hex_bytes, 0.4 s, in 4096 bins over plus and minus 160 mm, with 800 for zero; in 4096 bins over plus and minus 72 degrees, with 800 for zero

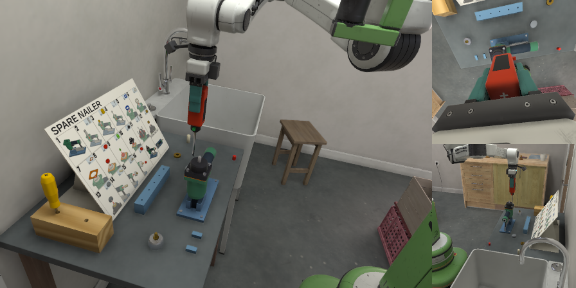R -15 299 688, 0 100 0, 23 0 97, 46. Base. Camera 657, 6 52 85, 99 -11 0

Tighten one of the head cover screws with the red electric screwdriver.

7F9803832800800800AF0800800800
